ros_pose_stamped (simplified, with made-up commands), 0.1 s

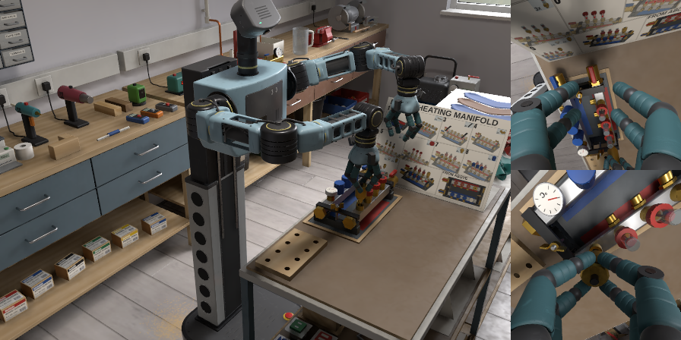R 451 25 151, 1 -1 -100, 59 81 0, 1, tips 20 -8 128, 19 10 129, -19 11 130, -19 -13 130. L 463 281 230, 0 0 -100, 97 -26 0, 37, tips 19 27 131, 19 -27 131, -19 -26 131, -19 27 131. Base. Camera 996 -1211 889, -54 71 -46, 80 60 -2
right_pose: {position: {x: 0.4515, y: 0.0246, z: 0.1508}, orientation: {x: 0.312, y: 0.950, z: -0.004, w: 0.007}}
right_gripper: {position: 0.0012}
right_thumb: {thumb_x: 0.0199, thumb_y: -0.0078, thumb_z: 0.1283}
right_index: {index_x: 0.0186, index_y: 0.0096, index_z: 0.1292}
right_middle: {middle_x: -0.0186, middle_y: 0.0114, middle_z: 0.1296}
right_ring: {ring_x: -0.0186, ring_y: -0.0134, ring_z: 0.1302}
left_pose: {position: {x: 0.4632, y: 0.2813, z: 0.2304}, orientation: {x: -0.793, y: -0.609, z: -0.001, w: 0.000}}
left_gripper: {position: 0.0373}
left_thumb: {thumb_x: 0.0186, thumb_y: 0.0266, thumb_z: 0.1315}
left_index: {index_x: 0.0186, index_y: -0.0269, index_z: 0.1313}
left_middle: {middle_x: -0.0186, middle_y: -0.0261, middle_z: 0.1307}
left_ring: {ring_x: -0.0186, ring_y: 0.0266, ring_z: 0.1311}
base: {forward: 0.0000, left: 0.0000, turn_left: 0.000}

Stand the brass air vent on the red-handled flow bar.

right_pose: {position: {x: 0.4519, y: 0.0250, z: 0.1462}, orientation: {x: 0.311, y: 0.950, z: -0.007, w: 0.010}}
right_gripper: {position: 0.0000}
right_thumb: {thumb_x: 0.0187, thumb_y: 0.0030, thumb_z: 0.1229}
right_index: {index_x: 0.0186, index_y: -0.0109, index_z: 0.1176}
right_middle: {middle_x: -0.0186, middle_y: -0.0102, middle_z: 0.1177}
right_ring: {ring_x: -0.0186, ring_y: 0.0096, ring_z: 0.1182}
left_pose: {position: {x: 0.4632, y: 0.2815, z: 0.2304}, orientation: {x: -0.793, y: -0.609, z: -0.001, w: 0.000}}
left_index: {index_x: 0.0186, index_y: -0.0270, index_z: 0.1313}
left_middle: {middle_x: -0.0186, middle_y: -0.0264, middle_z: 0.1307}
left_ring: {ring_x: -0.0186, ring_y: 0.0264, ring_z: 0.1312}
base: {forward: 0.0000, left: 0.0001, turn_left: 0.000}
